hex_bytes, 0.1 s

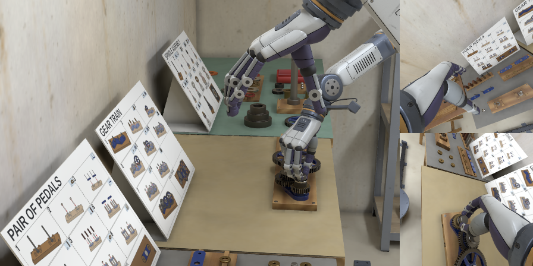R 240 642 1515, 0 100 0, -71 0 -70, 18, tips 14 31 124, 23 63 125, 7 64 125, -10 42 56, -22 42 51. L 101 269 879, 0 100 0, 99 0 -13, 96, tips 15 12 123, 21 -106 124, 4 -106 125, -13 -107 122, -28 -104 102. Base. Camera 727, -1 33 94, 100 2 0

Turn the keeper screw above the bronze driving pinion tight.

8067FD800804805942F92800800800800800800800800800800800800800800800800800800800800800000800800800800800800800800800800800800800800800800800800
